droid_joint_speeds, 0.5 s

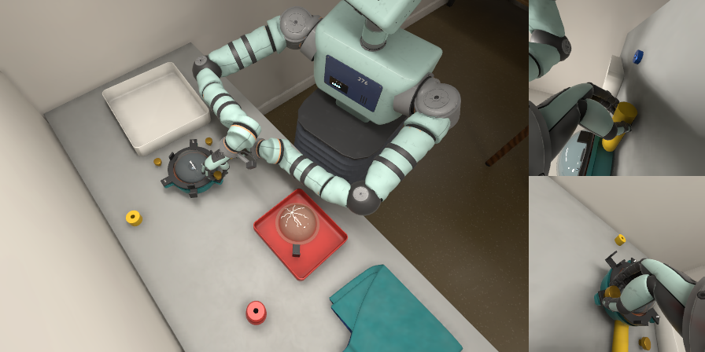R joints 71 47 -57 110 89 -135 150, 537 -160 85, 0 0 -100, 83 -56 0, 20, tips 14 22 104, 18 54 105, 4 55 105. L joints 78 17 -83 94 38 -27 21, 411 -214 23, 36 -39 -84, 19 92 -35, 25, tips 12 -20 104, 18 -58 105, 3 -58 105. Torso joints 196. Base. Camera 816 268 979, -37 -31 -88, -66 75 1

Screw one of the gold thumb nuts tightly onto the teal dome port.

[-0.47, 0.36, 0.50, 0.08, -0.36, 1.82, -3.19, 0.61, 0.002, -0.014, 0.000, 0.001, 0.020, 0.001, 0.000, 0.017, 0.000, 0.00, 0.00, 0.00, 0.00, 0.00, 0.01, 0.00, 0.87, 0.000, 0.000, 0.000, 0.000, 0.000, 0.000, 0.000, 0.000, 0.000, 0.000, 0.000, 0.000, 0.000]
